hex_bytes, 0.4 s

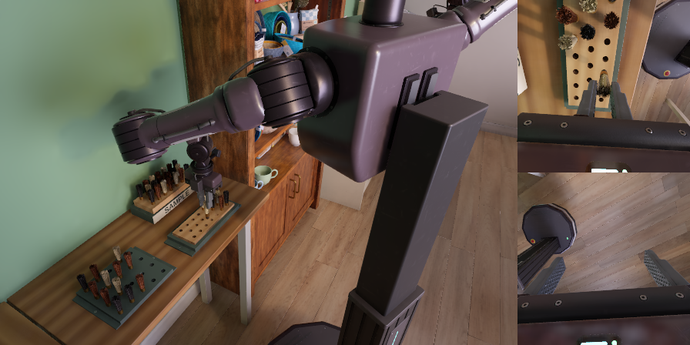R 610 349 1158, 0 100 0, 79 0 61, 110. L -168 722 884, 0 100 0, 87 0 -49, 18. Base. Camera 839, 0 56 83, 100 -1 0

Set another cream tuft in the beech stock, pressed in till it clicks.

7FF806802800800800000A1F80B870800800800FFF800800800
